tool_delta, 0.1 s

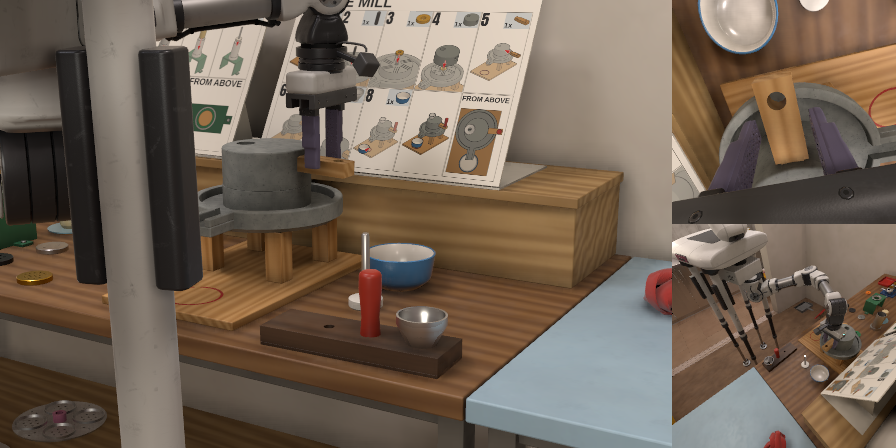R -21 255 1404, 0 100 0, -52 0 -85, 44. Camera 435, 0 24 97, 100 1 0

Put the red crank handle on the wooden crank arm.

R500500490
